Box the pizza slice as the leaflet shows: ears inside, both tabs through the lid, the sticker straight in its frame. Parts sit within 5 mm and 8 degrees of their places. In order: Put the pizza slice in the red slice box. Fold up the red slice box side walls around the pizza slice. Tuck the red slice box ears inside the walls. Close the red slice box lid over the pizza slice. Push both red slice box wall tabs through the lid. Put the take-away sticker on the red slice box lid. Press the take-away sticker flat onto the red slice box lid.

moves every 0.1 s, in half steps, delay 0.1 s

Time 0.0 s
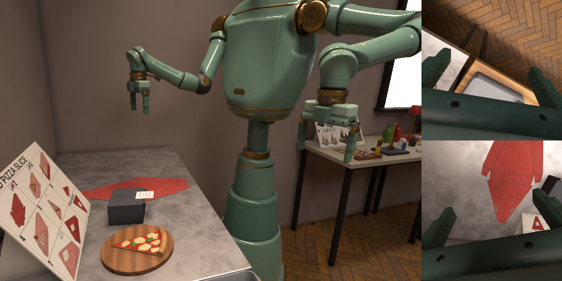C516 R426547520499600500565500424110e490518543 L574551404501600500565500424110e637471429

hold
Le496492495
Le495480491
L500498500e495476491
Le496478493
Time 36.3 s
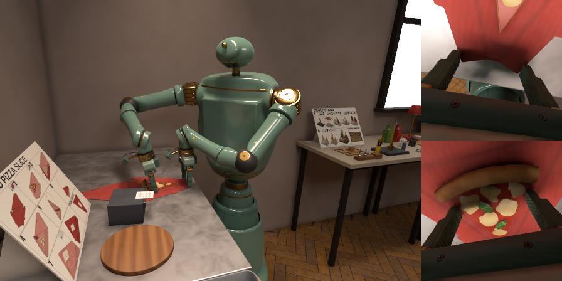C516 R443625503519598507466500594093e402548561 L478625516503600501466500594086e536583478

R501506502 L501500502
R511508504 L510500505
R521508509 L519500507
R532508512 L528500508
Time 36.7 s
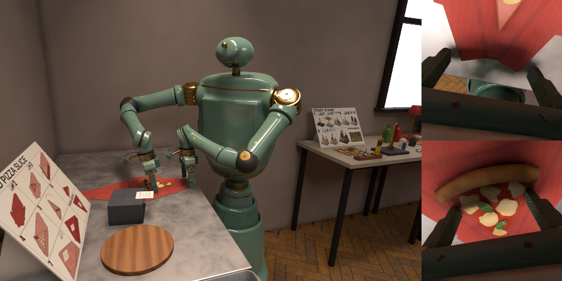C516 R444625504518598507466500594093e403548561 L479625517503600501466500594110e537583477

R536508514 L530500511
R536508514 L532500512
R536508514 L530500511
R537506516 L530500511
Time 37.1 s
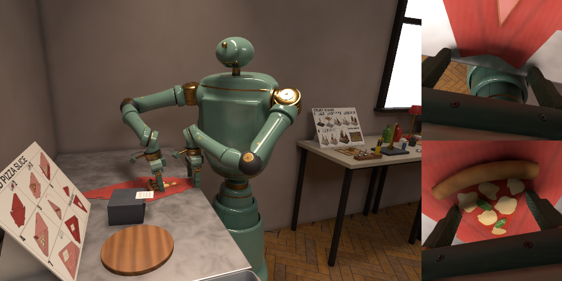C516 R451625506518598507466500594093e403550560 L486625519502600501466500594110e541584474

R537506516 L530500511
R532506512 L526500509
R526506509 L522500507
R516506507 L514500504
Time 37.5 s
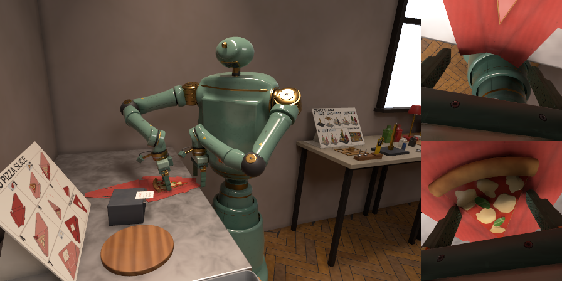C516 R457625508518598507467500594093e404551559 L492625521502600501466500594110e543584472

L504500502
hold
hold
R510508505 L500500497
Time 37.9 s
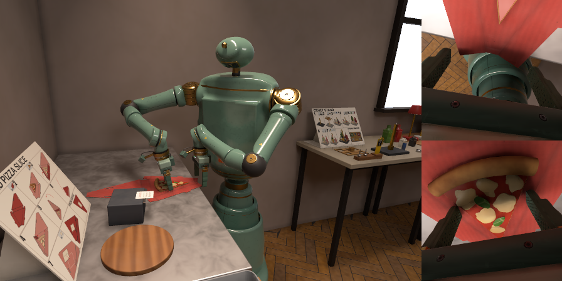C516 R458625509519598507466500594093e404552559 L493625521503600501465500594110e543584472

R514508507 L500502494502502499500
R516508507 L502508496e508512506
R516510507 L502514499500500500500
R511512507 L500514500
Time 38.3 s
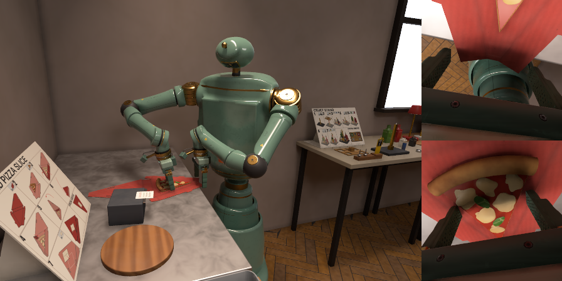C516 R460625509518598507466500594093e404552558 L493627521503600502466500594110e545586473

R507516505 L500512500
L500508500
L500502500
hold
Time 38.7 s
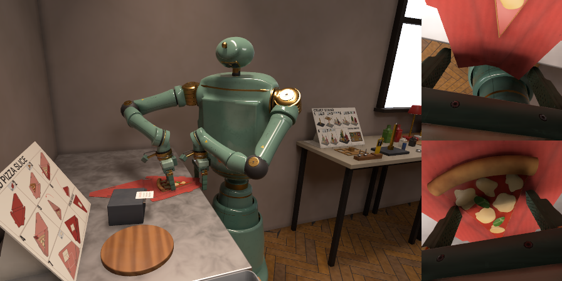C516 R460625509518598507466500594093e404552558 L493629521503600501466500594110e545587474

hold
R505516506500500497493 L500500500500500500493
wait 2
R505516503
hold
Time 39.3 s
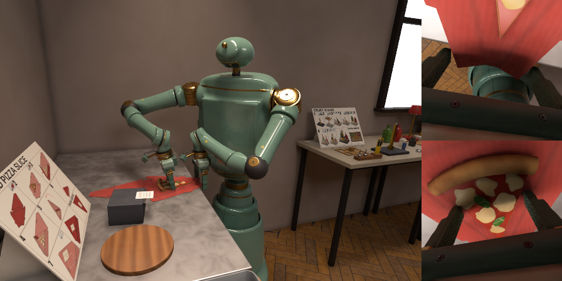C516 R461625510518598507466500594087e404552558 L493629521503600501466500594103e545587474

L500498500500500500493
hold
L500500500500500500493
hold
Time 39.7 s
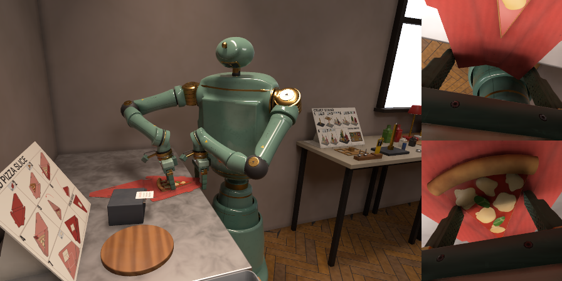C516 R461625510518598507466500594087e404552558 L493629521503600501466500594098e545587474

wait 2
L500498500
L499496498
L499494498
L499492498
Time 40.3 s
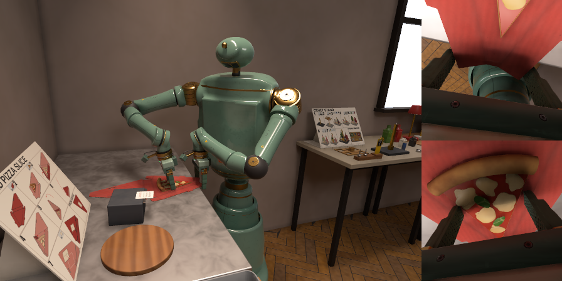C516 R461625510518598507466500594087e404552558 L493628521503600501466500594098e545586473

L499492498
L499490498
L499488498498502501504
L499490498498502501504
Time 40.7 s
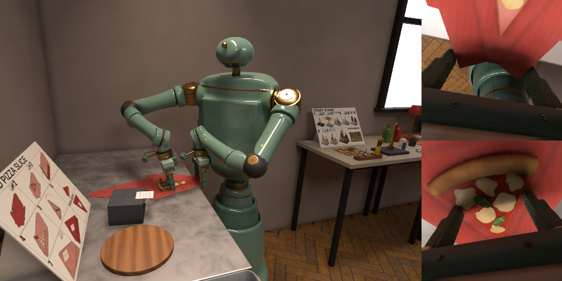C516 R461625510518598507466500594087e404552558 L493626521503600501466500594094e544584472

L499496498500502500504
L500500500500500500504
L500502500500500500504
hold
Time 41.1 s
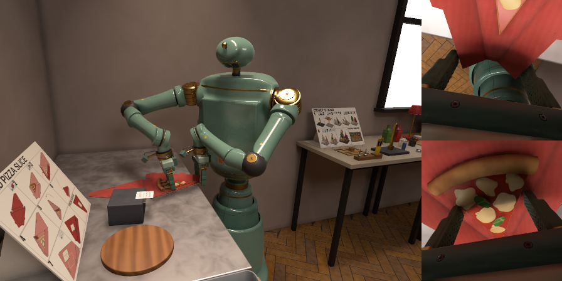C516 R461625510518598507466500594087e404552558 L493624520503600500466501594088e543583472

L500506500502500499508
hold
hold
L499498498500500500490
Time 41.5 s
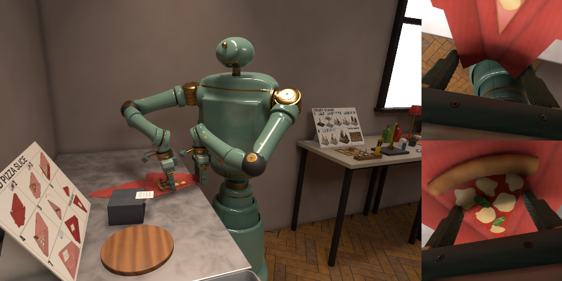C516 R461625510518598507466500594087e404552558 L493624520503600501466500594088e543583472

L496488498
L496492498500502500490
L495488497501500502490
L495490497500500503490
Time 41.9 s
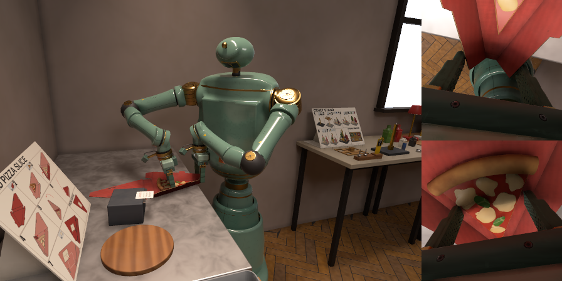C516 R461625510518598507466500594087e404552558 L492622520502600500467501594069e541581470

L492492497500500503490
L492500497500500503490e504508507
L492506497500500503490
L495516497498500501490
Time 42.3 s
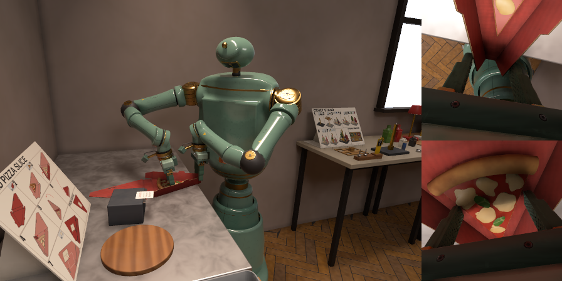C516 R461625510518598507466500594087e404552558 L491621520501600500467500594050e541582471

L496522495500500500487
L500516497
R504516502500500497497 L499512496
hold
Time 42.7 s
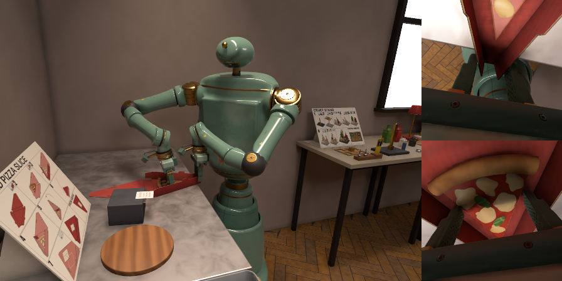C516 R461625510518598507466500594086e404552558 L490623520500600501467499594039e543584472

hold
L500504497
hold
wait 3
R500500500500500500500 L500500500
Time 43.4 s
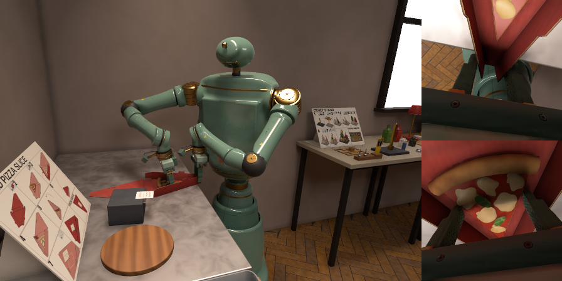C516 R461625509518598507466500594085e404552558 L490624520500600500467500594038e543584472

hold
hold
hold
hold
R500476500 L500500500
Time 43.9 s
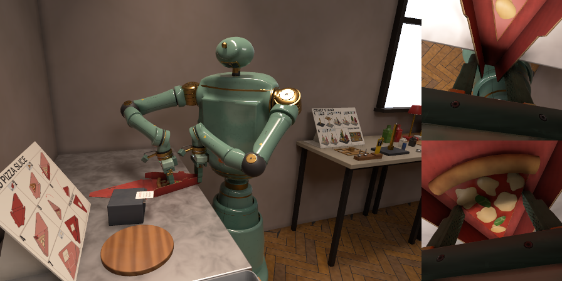C516 R461625509518598507466500594084e404552558 L490624520500600500467500594038e543584472

R496454498
R479448494500502503503
R456452488498504507500
R421468481495506512500
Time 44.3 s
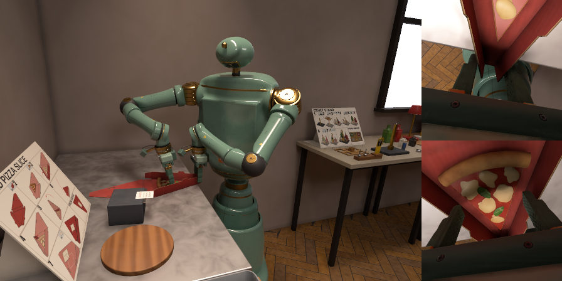C516 R457616508517598506467500594087e402546560 L490624520500600500467500594038e543584472

R392486479494510518500
R380502495496520517500
R384512515497526515500
R397516527498528513500
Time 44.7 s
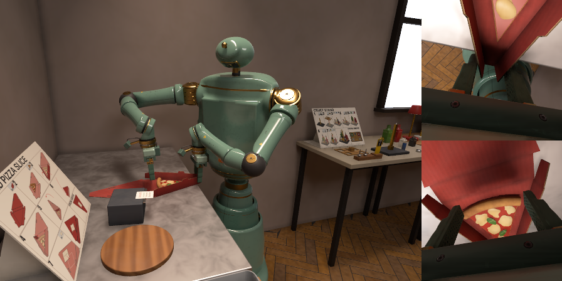C516 R434614506506600501479500598087e400542571 L490624520500600500467500594038e543584472

R420516526498524510500
R453510516500514506500
hold
R498500501
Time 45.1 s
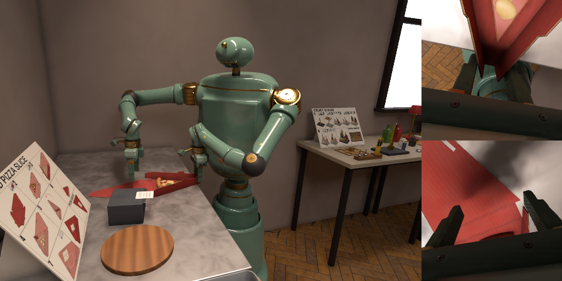C516 R419616511501600500493500600087e399541578 L490624520500600500467500594038e543584472

hold
R501500502500502500460 L500500500500500500490
R506508516500508500460 L500500500500500500490
R510518531501516502460
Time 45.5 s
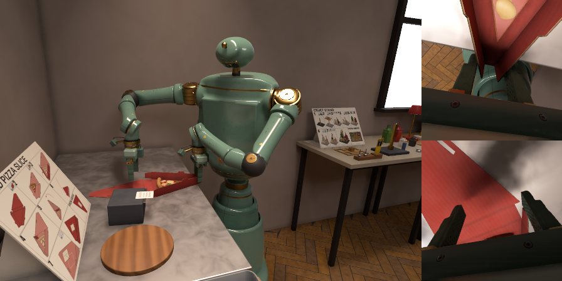C516 R419616511501600500494500600050e400542579 L490624520500600500467500594029e543584472

R515522542501522502460 L501500502
R515526548500524500475
R513524546500522500500
R514518535500518500500e501496526
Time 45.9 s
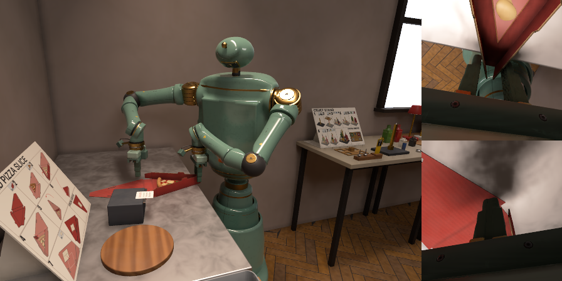C516 R422622521500600500511500599000e400544586 L490624520500600500467500594029e543584472

R519510516500512500500
R523504496
R520500480500500500500
R517498470500498500500
